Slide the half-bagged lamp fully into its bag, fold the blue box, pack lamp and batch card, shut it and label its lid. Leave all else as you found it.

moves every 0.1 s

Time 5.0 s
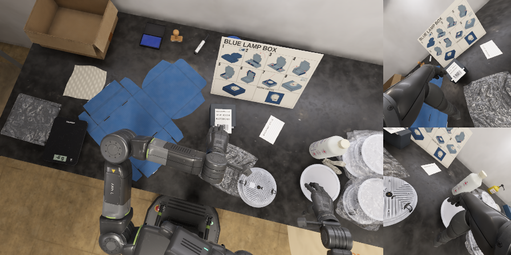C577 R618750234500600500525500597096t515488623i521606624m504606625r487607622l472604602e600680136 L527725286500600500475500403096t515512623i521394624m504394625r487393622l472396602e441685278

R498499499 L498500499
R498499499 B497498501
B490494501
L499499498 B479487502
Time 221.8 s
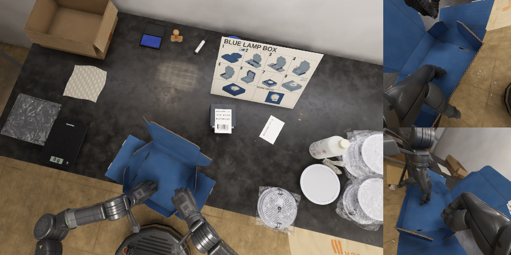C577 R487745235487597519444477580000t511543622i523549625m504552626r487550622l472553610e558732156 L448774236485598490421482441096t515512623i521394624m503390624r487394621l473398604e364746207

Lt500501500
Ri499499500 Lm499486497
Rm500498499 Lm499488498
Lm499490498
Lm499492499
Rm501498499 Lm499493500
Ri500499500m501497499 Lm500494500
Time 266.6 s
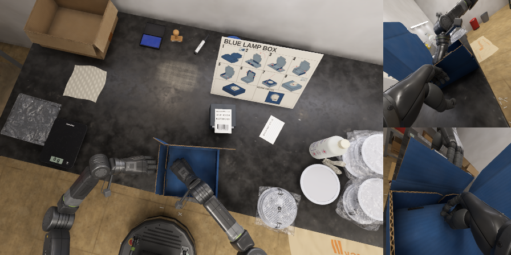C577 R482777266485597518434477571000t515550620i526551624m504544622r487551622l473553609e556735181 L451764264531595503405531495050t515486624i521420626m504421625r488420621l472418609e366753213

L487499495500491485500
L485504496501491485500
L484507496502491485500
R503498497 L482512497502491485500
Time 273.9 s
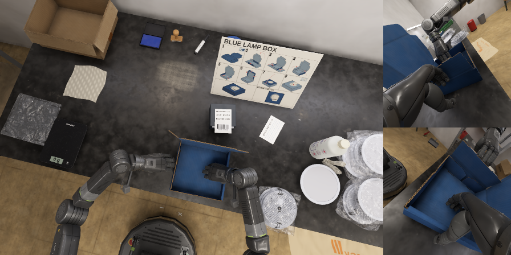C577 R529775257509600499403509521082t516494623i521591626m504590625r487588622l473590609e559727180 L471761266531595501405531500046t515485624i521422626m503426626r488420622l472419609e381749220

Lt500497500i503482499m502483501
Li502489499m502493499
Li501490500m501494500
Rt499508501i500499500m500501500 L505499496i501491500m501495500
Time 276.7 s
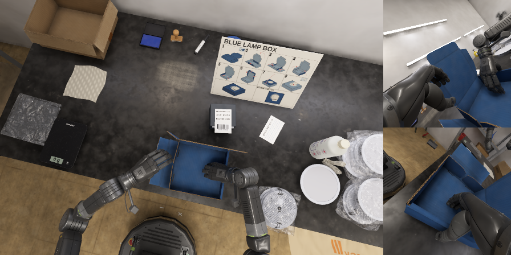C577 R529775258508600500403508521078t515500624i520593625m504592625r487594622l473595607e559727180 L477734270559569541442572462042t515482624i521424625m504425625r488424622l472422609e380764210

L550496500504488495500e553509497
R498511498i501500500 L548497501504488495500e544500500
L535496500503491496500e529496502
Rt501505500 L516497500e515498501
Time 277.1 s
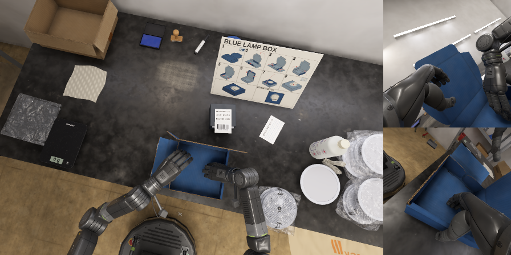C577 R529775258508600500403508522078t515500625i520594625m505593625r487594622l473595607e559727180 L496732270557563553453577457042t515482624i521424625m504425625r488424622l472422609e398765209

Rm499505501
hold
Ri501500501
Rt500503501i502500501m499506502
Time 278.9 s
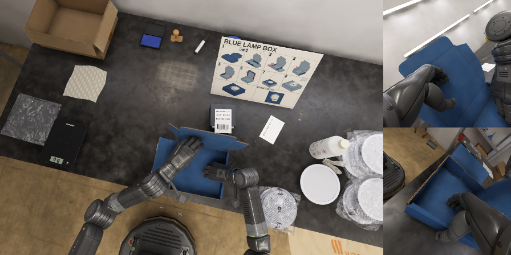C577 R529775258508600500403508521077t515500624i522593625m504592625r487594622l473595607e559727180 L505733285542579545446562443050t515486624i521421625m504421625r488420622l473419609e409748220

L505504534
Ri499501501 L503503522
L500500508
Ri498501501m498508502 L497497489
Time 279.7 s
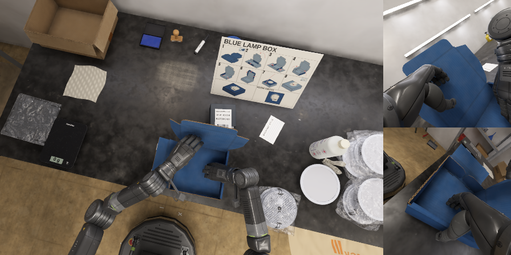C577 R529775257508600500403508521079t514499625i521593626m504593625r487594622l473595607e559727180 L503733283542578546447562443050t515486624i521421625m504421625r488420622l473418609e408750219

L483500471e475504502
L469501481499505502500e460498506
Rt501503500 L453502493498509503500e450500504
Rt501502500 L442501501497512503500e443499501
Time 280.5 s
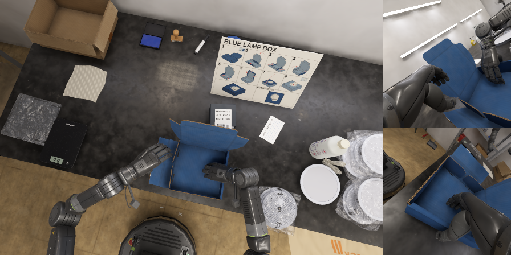C577 R529775257508600500403507521076t515501624i521593625m504593625r487594622l473595607e559727180 L473734274546582535433558453050t515486624i521421625m504421625r488420622l473418609e371749218

Rm499510501 L442501502497513503500
Rt500500501 L445509503498515501500
L451518504499517499500
L465530503500518496500
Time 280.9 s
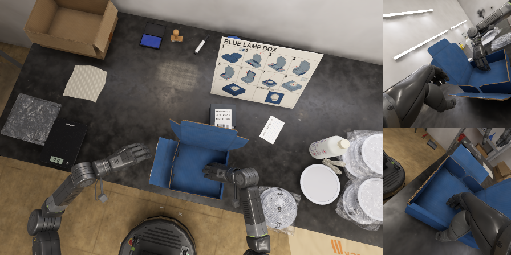C577 R529775257508600501403508521079t515499624i521593625m504593625r487594622l473595607e559727180 L448737274550584522423555467050t515486624i521421625m504421625r488420622l473418609e354746212

Rm499511501 L479537503501519495500
L491547502501518494500
Rt501504500 L499551502502516494500
Ri500501499 L508555499501510496500
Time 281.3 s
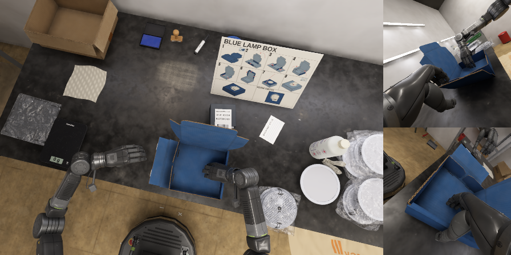C577 R529775258508600500403508521079t515499625i521593625m504593625r487594622l473595607e559727180 L443754275561579510422561487050t515486624i521421625m504421625r488420622l473418609e357755207

L514551498501505498500
L512534497
hold
Ri500499501
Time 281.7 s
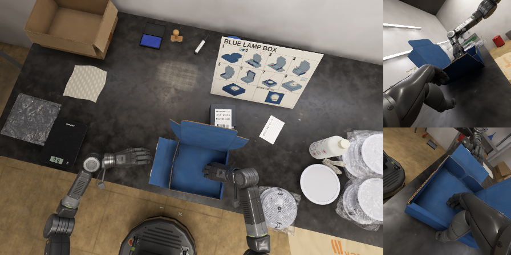C577 R529775258508600501403508521078t516501624i521594625m504593625r487594622l473595607e559727180 L448768274563578508423563491050t515486624i521421625m504421625r488420622l473418609e362762205

Rm499512502
Rt500502501
Rm499512501 L506497500500501498500
L518492499500504494500
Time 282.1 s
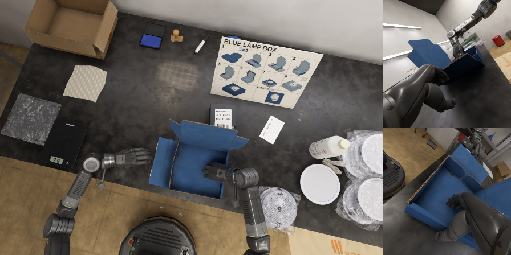C577 R529775258508600501403508521078t515500625i521593626m504593625r487594622l473595607e559727180 L448768274563577508423563491050t515486624i521421625m504421625r488420622l473418609e363762205

Rm499513501 L528486497500507490500
Rt500503500 L531483497501508488500
Rm498512501 L531484496501508488500
L532486496500508488500
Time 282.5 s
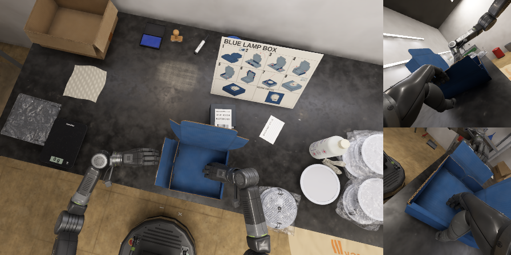C577 R529775258508600501403508521078t515501624i521593626m504593625r487594622l473595607e559727180 L460762272574567502433574499050t515486624i521421625m504421625r488420622l473418609e373764208

Rt499502500 L534489496499508491500
Rm498513501 L535492496500508494500
L533496496500507498500
L526499496
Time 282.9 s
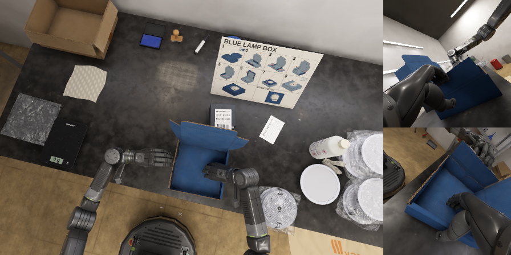C577 R529775258508600501403507521077t515501624i521593626m504593625r487594622l473595607e559727180 L474758271580560493440580505049t515486624i521422625m504421625r488420622l473418609e386762212

Ri501500500 L520502497500501504500
Rt500501500 L518504497501501509500i501495501e505491507
Rm498513500 L515504497501501510500e502489508
L509503498i501493501
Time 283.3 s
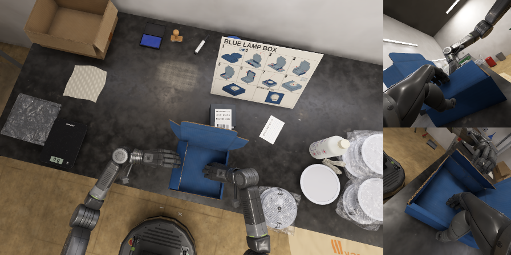C577 R529775258508600501403508522077t515501624i521593626m504593625r487594622l473595607e559727180 L481759269574567492434574507049t515486624i521423625m504421625r488420622l473418609e389759215

Rt500501500m498514500
Rt500500501
Li500497500
L501502500501500502500
Ri500499500 L503502500501500508500
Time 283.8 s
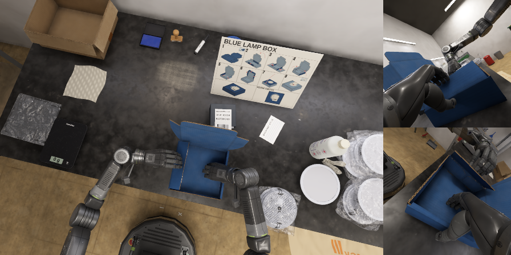C577 R529775258508600500403508522080t515499625i521594625m504593625r487594622l473595607e559727180 L481759269573568492432573508051t515486624i521419626m504421625r488420622l473418609e389758215

L505502499502501515500
Rt501503500 L506501499502502519500i499499500
L506502499503502520500
Rt501503500 L506503499503502521500i499501499
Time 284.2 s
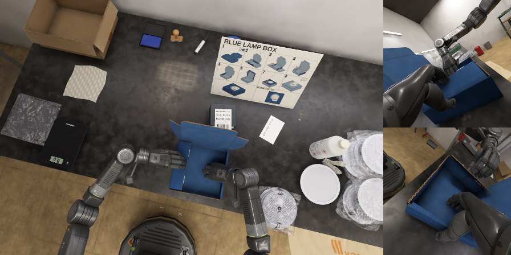C577 R529775258508600500403508522079t515500625i521594625m504593625r487594622l473595607e559727180 L483760269556583493418556511051t515486624i521418626m504422625r488420622l473418609e390751220

L506504499503502521500i500502500
Ri499498500 L506504500503502520500m500499501
L505506500503502519500i501502500m500498501
Rm497514501 L504510500503502518500
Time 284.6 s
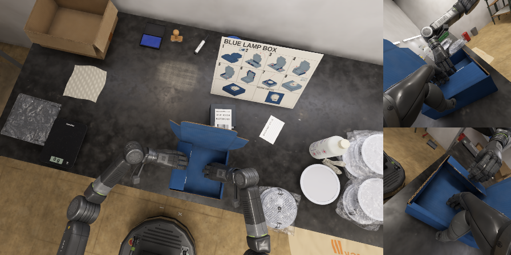C577 R529775257508600500403508521078t515501624i521593625m504593625r487594622l473595607e559727180 L485762269531595495406532515050t515486624i521420625m504422625r488420622l473418609e395741225

L504515500503502517500
L504513500503502518500
Rt500501500 L503507500503502517500m500498501
Rm498514501 L501501501503501512500
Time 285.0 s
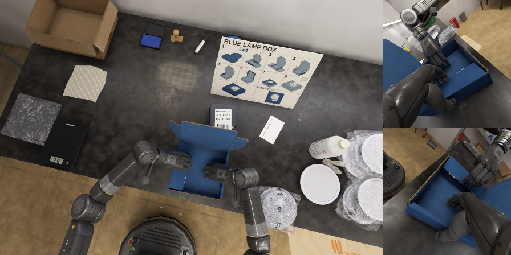C577 R529775257508600501403508521077t515501624i520593625m504594625r487594622l473595607e559727180 L486767269508600499402508518050t515486624i521421625m504420625r488420622l473418609e403734226

Ri501499500 L499501501
hold
Ri501500500
Lm499500500
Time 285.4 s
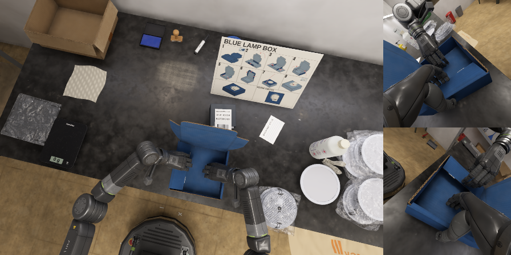C577 R529775257508600501403508521077t515501624i521592625m504593625r487594622l473595607e559727180 L486767269503600500402503519051t515486624i521421625m504419625r488420622l473418609e404733227

L499502502500500501500t500495500i500505500m500505500r500505500l500506500
L499505503500500503500
Ri500501500 L498507505500500503500t500495500m500505500r500505500l500506500
L496510507t500501500i500504500m500505500r500503500
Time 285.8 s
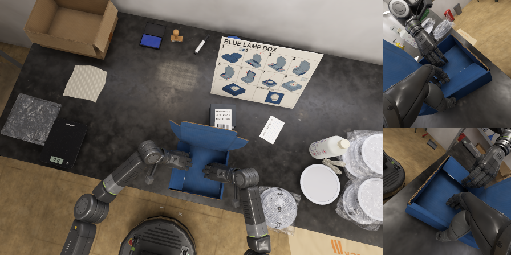C577 R529775257508600501403508521077t515501624i521592625m504594625r487594622l473595607e559727180 L485768270500600500402500519045t515483624i522425625m504422626r488425622l473424609e406732227

L496512507500500501500t500496500i499502500m500502500r500503500l500502500
Ri500501500 L496514507501500503500t500494499i499503500m500502499
R497504499 L498513507501500504500l500501500
R497493498t500500501 L499512507501499505500
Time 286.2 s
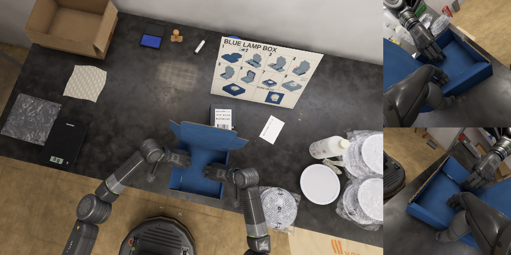C577 R529775257508600500403508521079t515501624i521593625m503597626r487594622l473595607e559727180 L485773272496600501402496519039t515479624i521426625m504424625r488428622l473426609e409732226

R497481497m499513501 L499509505501499504500t500495500i500504500m500502500r500501500l500501500
R497470494 Ll500503500
R498465492t500501500m502492500 Lt500494499i500504499m500502500
R498466491m502487499 Lt500493499i500505499m500503500r500501500l500504500
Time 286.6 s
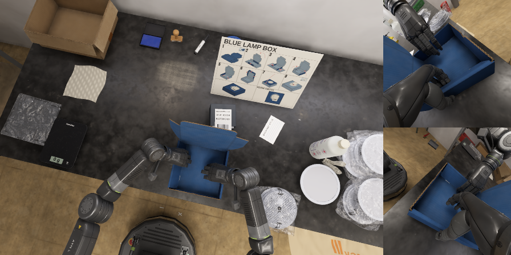C577 R528765255511599499403511521082t515501625i521593625m503602626r487594622l473595607e561723180 L484774274493600501402493519036t515477624i521427625m505426625r488428622l473428609e411731226

R499474494t500500499 Lt500492499i500507499m500504500r500502500
R498485497m500494499e501491501 Lt501491498
Lt501489498i500507499l500501500
R499499499m500499500 Lt501492499i500505500r500501500l500501500
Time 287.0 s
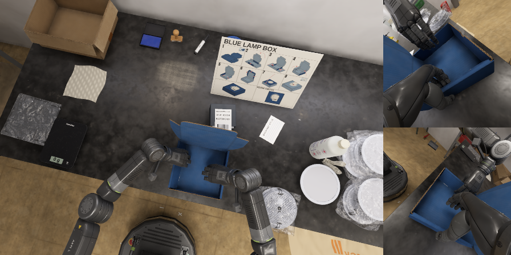C577 R528759254511599499403511521078t515501624i521593625m504594625r487594622l473595607e562720179 L484775273493600501402493519032t515475624i521429625m505428625r488430622l473431609e410731226

Lt500496500i500504500
Lt500499500i499503500m500501500
Lt500499500i499502499m499500500
R498500500 L499500500t500499500
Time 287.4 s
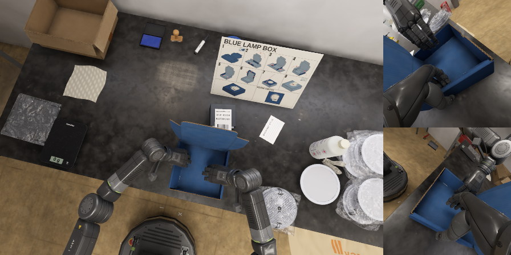C577 R528760254511599499403511521078t515501624i521593625m504593625r487594622l473595607e562720179 L485774273493600502402493519033t515477624i521429626m504428625r488430622l473431609e410731226

Lt501500500i500501499m500499500
Lt500501500
Li500501500
hold
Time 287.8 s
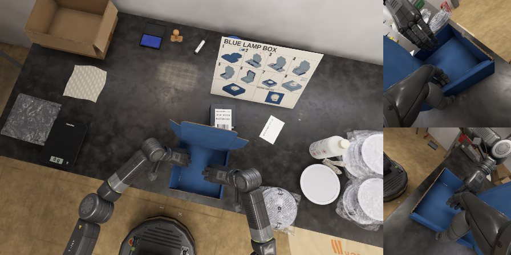C577 R528760255511599499403511521078t515501624i521593625m504593625r487594622l473595607e562720179 L485774274493600502402493519035t515478624i521428625m504427625r488430622l473431609e411731226

hold
R480496496501500502500t500506500i500493500m500494500r500494500l500495502 L498500500500501501500t500493499i500504500m500501500
R462493493503500504500t500512500i500488500m500489500r500489500l500490502 L497500501500501502500t501484496i500509498m500504499r500501500
R451491491504499506500t500513500i500487500m500488500r500488500l500489502 L497499501501501503500t502477493i500512497m500506498r500503499
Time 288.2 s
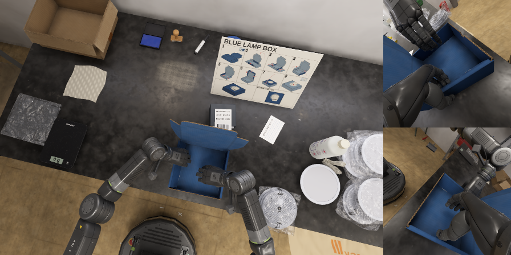C577 R519758253508600501403507521062t515508624i521585625m504586625r487586622l473587609e562721179 L484775274492600502402491520029t515474623i521430625m504429625r488430622l473431609e412730226

R452491492504499506500t500512500i500487500m500488500r500488500l500489500 L497499501t502478494i500513497m500506498
R452491492504500506500t500501500i500499500m500496500r500493500l500494500e497503502 Lt501483496i499513497m500506499r500503499l500502500
R452492491504500506500t500507500i500496500m500498500r500494500l500495500 L499499499500500501500t501486496r500502500
R452491491504500506500t500499500m500498500r500498500l500498500 Lt500489497i499510498m500505499
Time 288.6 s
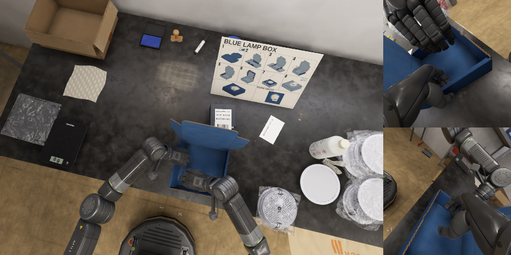C577 R500755250500600506402498521047t515516624i521578625m504579625r487577622l473579609e561722179 L484775275490599502403490520024t516471623i521432625m504431625r488433621l473433609e413729226

R451493493504499506500t500504500i500495500m500495500r500497500l500497500 Lt500492498i500507499m500502500
R452498499503500505500t500503500m500495500 Lt500495499i500505499m500501500
R456507504502500504500t501512498i500495499m500498499r500498500 Lt500498500i500504499r499500500
R467523507t500501500i500499500m500499500e484511513 Lt500499500i500503499m500500499r500499500
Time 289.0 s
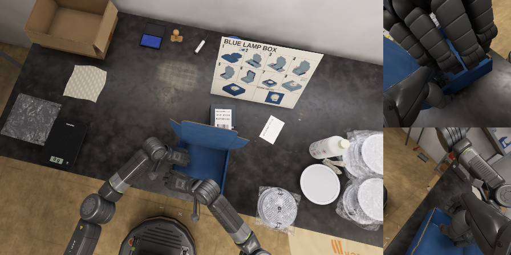C577 R482756250493599510402491520035t515523624i521572625m504574625r487574622l473576609e557725183 L484775274490599502403489520026t515473624i521432625m504431625r487433621l473433609e413729226

R480535507t500504500i500497500m500498500 Lt500501500i500502500m500499500r500500501
R492538505t499497501i500501501m500499501 Li500501500
R498533502 Lt500501500i500501500
R500525501t500498500 Lt500499500r500502499
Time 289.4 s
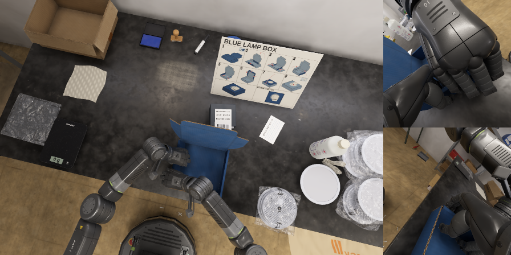C577 R479770252493599510403491520037t515521624i521573626m504573626r487574622l473576609e553731185 L484774274490599502403489520029t515475624i521431626m504430625r488433622l473433609e413729226

R500518500
R500510500 Lt500496499
Lr500499500
Lt500494499i500503499m500502500l500502500
R499499499 Li500504499
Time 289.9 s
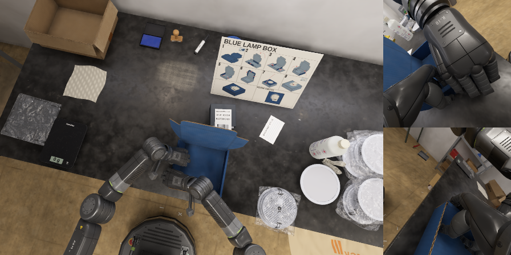C577 R479774252493599510402491520038t515520624i521573626m504573626r487574622l473576609e553734184 L484775274490599502403489520029t515475624i521431625m504430625r488433622l473433609e413729226

Lt500494499r500501500
L499499499
Lt500496499
L499498498i500502500
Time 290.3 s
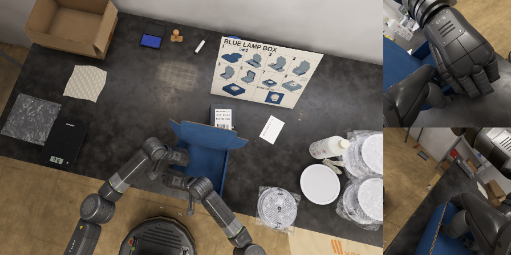C577 R479774252493599510402491520038t515520624i521573626m504573626r487574622l473576609e553734184 L484775275490599502403489520028t515474624i521432625m504431625r488433622l473435609e413729226

Lt500497500m500500499
Lt500497500m500499500
Lt500498500
hold
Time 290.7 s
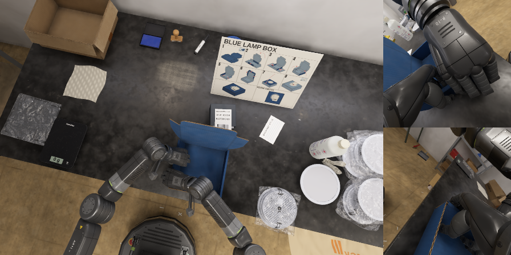C577 R479774252493599510402491520038t515520624i521573626m504573626r487574622l473576609e553734184 L484774274490599502403489520029t515475625i521432626m504431625r488433622l473435609e413729226

Lt500499499i500502499m500501500
R499499499t500505500i500494499m500494499r500495500l500496500 Lt500492498i500505499m500502500r500501500
R498500499 L498499499t501481495i500510498m500505499r500502499
R497500499500500498500i500494500m500494500r500495500l500496500 L497499499500500498500t503471491i500515496m500507498r500504499
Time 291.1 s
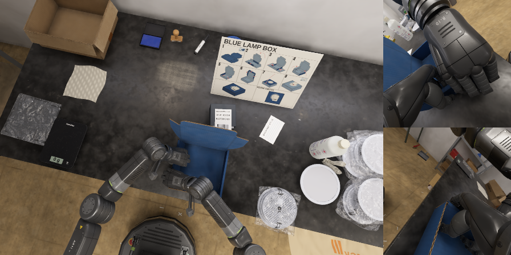C577 R479774252493599510403491520030t515524624i521569625m504569625r487570622l473574609e553734184 L484774274490599502403489520025t515473624i521433625m504432625r488434622l473435609e413729226

R497500499499500496500t500504500i500496500m500495500r500495500l500495500 L496499499499500495500t503473490i499515495m500507497
R496498499499500494500i500496500m500495500r500495500 L496499499499500493500t502474490i499517494m500509497l500502500
R496498500499500493500t500501500i500495500m500495500r500495500l500495500 L496498500499500493500i499518494r500504499e490504501
R496498500499500493500t500499500i500496500m500495500r500495500l500495500 L496498500498500493500t502476491
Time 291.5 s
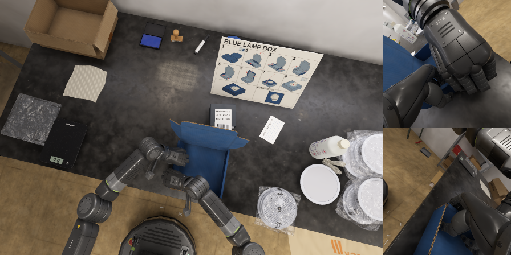C577 R478774252500600509402498520023t515525624i521564625m504564625r487565622l473569609e551732186 L483775274497600501402497520020t515468623i521434625m504433625r487434621l473436609e408732226

R496498500499500493500t500499500i500495500m500501500r500495500l500495500 L496498500498500493500
R497498500498500493500i500495500r500495500l500495500 L496499499498500492500r501504499
R497498500498500492500i500495500r500499500l500495500 L496499499499500492500
R496499500499500492500t501513497i499496498m500495499r500498499l499494500 L496499500499500492500
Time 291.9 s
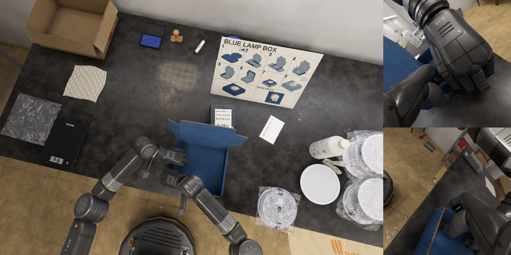C577 R477774253510599506402508520024t515523625i521559626m504564625r487560622l473562609e548729190 L482774275507600499402507520019t516468623i521434625m504434625r488435621l473437609e405735226

R496498500499500493500t502525493i499492496m500491498r500497499 L496499500499500492500
R497498499499500495500t503533488i499487494m500490496r501496498 L497499499498500494500
Rt503529489i499486494m500493497r501495498l501498499 L498499499
R499499499500500499500t503526490i499484494m500492497r501495498l501498499 L499499499500500499500i499517494m501509497r500505499l500502500
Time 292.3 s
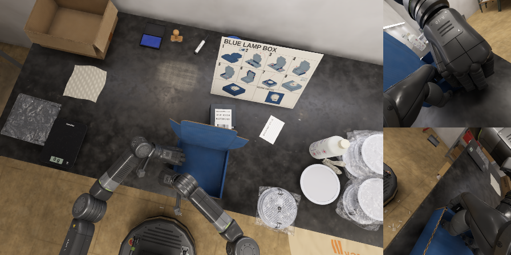C577 R477774253517598505403515520012t515532623i521559625m504559624r488559621l472558609e545727192 L481774275515599497403515520012t515464622i521437625m504436624r488436621l473437609e402737226

Rt502521492i499484494m501492497 Lt502483494
Ri500485495m501493498r500499500 Li500513496m500506499r500501500
Rt502520493i500485495m501493498 Lt502485495i500513496r500502500l500502500
Rt502521492i500485494m500493498 Lt502484493i500514495m500506498
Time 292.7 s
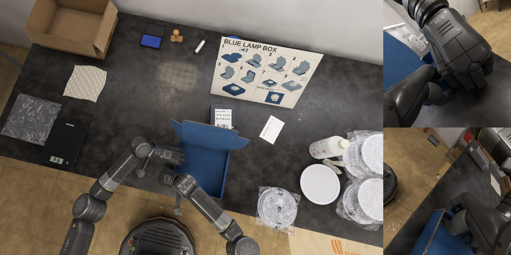C577 R477774253517598505403516520005t515535622i521555624m505555624r488556620l473557608e545727192 L481775275515599497403515520004t515460621i521441624m504440624r488439621l473438609e402737226

Rt502523492i499485494m500493498 L500498499t502482493i499515495m501506498
Rt502524491i498484494m500492497 L500498498m501507498r500502499l500502499
hold
Lt503480492i500516494
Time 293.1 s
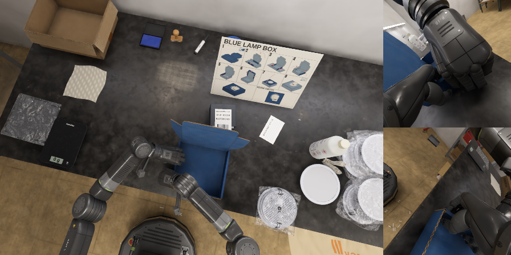C577 R477774253517598505403515520004t515535623i519554625m504555625r488556620l473557608e545727192 L481774275515599497403515520004t515461622i520442625m505441624r488440621l473439609e402737226

hold
hold
R492498500 L492499499
R483498501e488497508 L483499500
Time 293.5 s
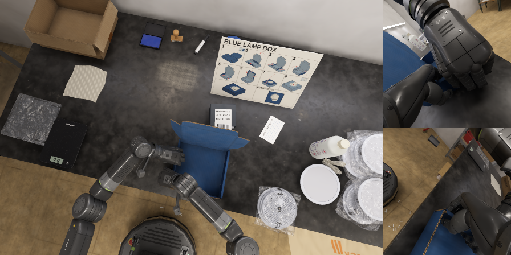C577 R476774252517598505403515520004t515535623i518554625m504555625r488556620l473557608e545727192 L481774275515599497403515520004t515461622i522442625m505441624r488440621l473439609e401737226

R476498502i501483492e484496510 L477499501
R476499502500501500500 L476499501
R477499502 L477499500500501500500
R478499502 L478499500
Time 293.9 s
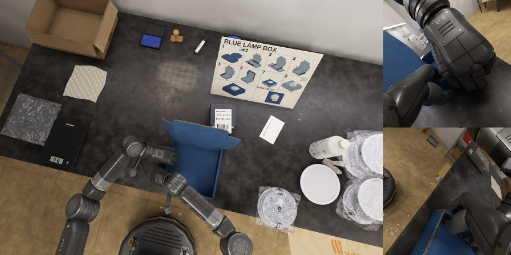C577 R467774253517599505403515520004t514535624i516554625m504554625r488556620l473557608e539726196 L472774276515599497403515520004t516461622i522442625m505441624r488440621l473439609e394739225

R479498502 L479498500
R479498502501501499500 L478499500
R478498502 L477499501499501500500
R478499502 L477499500
